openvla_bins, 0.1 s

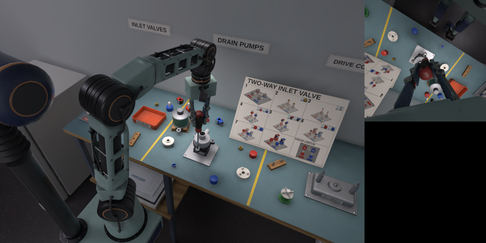R 64 -6 930, 1 74 67, -95 21 -22, 30. Base. Camera 868, -2 -74 -68

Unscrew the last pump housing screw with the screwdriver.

128 128 128 128 99 102 0 128 128 128
